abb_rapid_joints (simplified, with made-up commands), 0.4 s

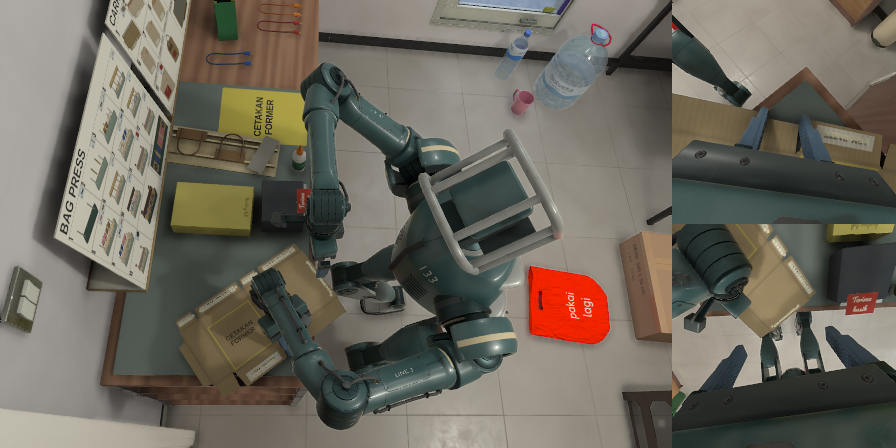R joints 126 24 -89 105 -55 96 -97, 340 -45 244, 0 0 -100, 0 -100 0, 110. L joints 103 12 -114 90 110 -104 10, 397 118 30, -27 51 -82, 89 46 0, 43. Torso joints 264. Base. Camera 488 319 1259, -18 -37 -91, -98 18 12
T_ROB_R: MoveAbsJ [125.6,24.1,-89.2,104.8,-54.7,96.1,-97.1], v10, fine, tool0;
T_ROB_R: g_MoveTo 110.0;
T_ROB_L: MoveAbsJ [103.1,11.9,-113.8,90.0,109.7,-104.3,10.2], v10, fine, tool0;
T_ROB_L: g_MoveTo 43.2;
Set_torso [263.8];
Set_base [0.0,0.0,0.0];

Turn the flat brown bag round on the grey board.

T_ROB_L: MoveAbsJ [100.8,11.1,-111.7,89.3,118.4,-102.3,28.5], v150, fine, tool0;
T_ROB_L: g_MoveTo 41.3;
